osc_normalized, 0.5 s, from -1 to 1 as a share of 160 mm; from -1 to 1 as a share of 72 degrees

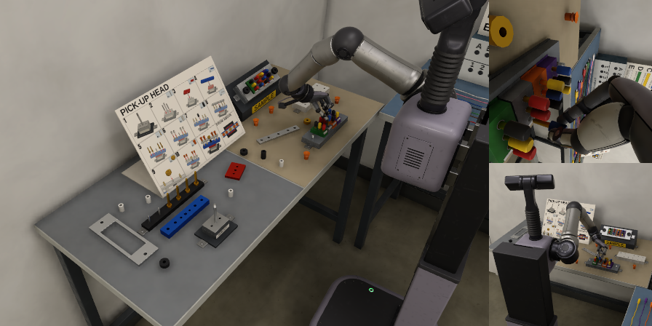R 396 -250 928, -68 3 -74, -8 -100 3, 2, tips 13 27 105, 14 46 106, 5 37 56, -8 35 50. Base. Camera -48 1016 1833, 40 -64 -65, -85 -53 0

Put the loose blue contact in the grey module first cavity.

[0.002, 0.001, -0.066, 0.000, 0.000, 0.000, 1.00, 0.000, 0.000, 0.000, 0.000, 0.000, 0.000, 0.000, 0.000, 0.000, 0.000, 0.000, 0.000, 0.000, 0.000, 0.000]
